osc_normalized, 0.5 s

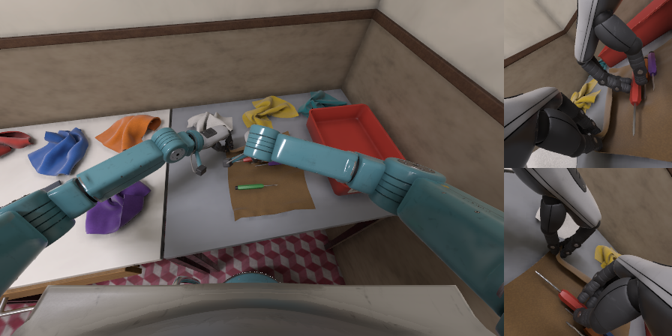R 519 -8 40, 3 -8 -100, 99 13 2, 8, tips 15 35 124, 21 58 125, 4 59 125. L 566 83 31, 26 -23 -94, -70 63 -35, 0, tips 16 -40 125, 23 -53 126, 4 -49 126. Base. Head 0 57. Camera 144 0 554, 54 0 -84, 0 -100 0

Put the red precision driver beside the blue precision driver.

[0.019, 0.013, -0.087, -0.003, 0.005, -0.006, 1.00, 0.000, 0.000, 0.000, 0.000, 0.000, 0.000, 0.000, 0.000, 0.000, 0.000, 0.000, 0.000, 0.000, 0.000, 0.000, 1.00, 0.000, 0.000, 0.000, 0.000, 0.000, 0.000, 0.000, 0.000, 0.000, 0.000, 0.000, 0.000, 0.000, 0.000]
